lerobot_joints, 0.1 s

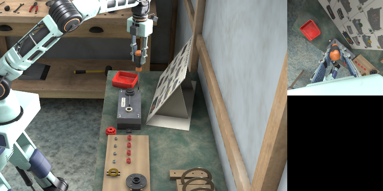R joints -22 45 41 60 -28 85 -12, 476 406 245, -1 -1 -100, 93 -36 0, 32. Torso joints 367. Base. Camera 799 -1054 1051, -16 81 -56, 98 22 3
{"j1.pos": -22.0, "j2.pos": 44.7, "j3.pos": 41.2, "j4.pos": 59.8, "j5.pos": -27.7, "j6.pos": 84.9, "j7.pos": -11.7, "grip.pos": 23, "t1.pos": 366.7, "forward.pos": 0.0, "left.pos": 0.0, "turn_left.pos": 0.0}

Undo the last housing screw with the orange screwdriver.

{"j1.pos": -24.5, "j2.pos": 43.0, "j3.pos": 35.3, "j4.pos": 60.2, "j5.pos": -23.2, "j6.pos": 83.6, "j7.pos": 14.4, "grip.pos": 0, "t1.pos": 366.8, "forward.pos": -0.1, "left.pos": -0.2, "turn_left.pos": 0.0}
